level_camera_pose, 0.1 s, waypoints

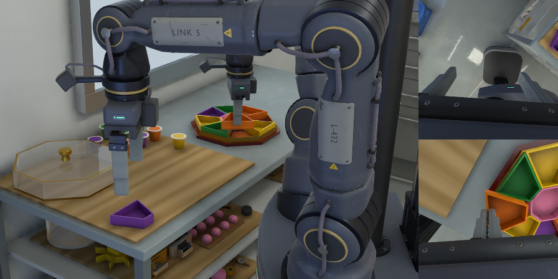R 84 627 1612, 0 100 -1, -6 1 100, 2. L -116 440 916, 0 100 0, 7 0 100, 110. Base. Camera 705, 1 39 92, 100 -2 0
R521657653500600499494501600002 L471610479500600500507500600110 B500500500

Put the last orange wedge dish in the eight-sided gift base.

R526660658500600499483501599000
